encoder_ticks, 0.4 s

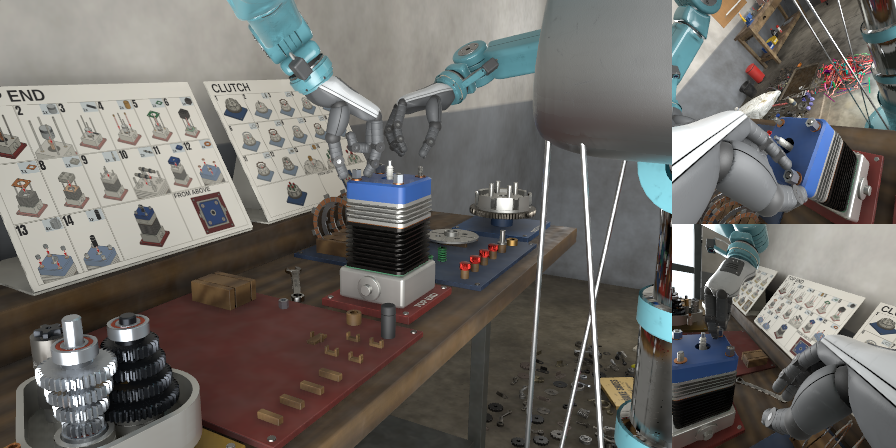R joints 50 4 -28 35 79 -71 -53, 515 -29 211, -32 39 -86, 52 84 19, 21, tips 15 29 125, 21 65 125, 4 65 125. L joints 56 37 -72 77 100 -66 -76, 431 157 202, 0 1 -100, 22 97 0, 13, tips 15 -27 125, 15 -67 126, 7 -44 71. Torso joints 512. Base. Camera -312 704 340, 80 -55 -23, -57 -82 -1
2614,2091,1732,2451,2948,1237,1442,21,15,29,125,21,65,125,4,65,125,2680,2472,1224,2926,3189,1292,1183,13,15,-27,125,15,-67,126,7,-44,71,512,0,0,2048

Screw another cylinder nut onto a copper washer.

2613,2092,1732,2455,2948,1237,1444,21,16,29,124,21,65,125,4,65,125,2566,2589,1267,3189,2805,1537,1896,12,15,-28,125,15,-66,125,7,-44,73,512,0,0,2048
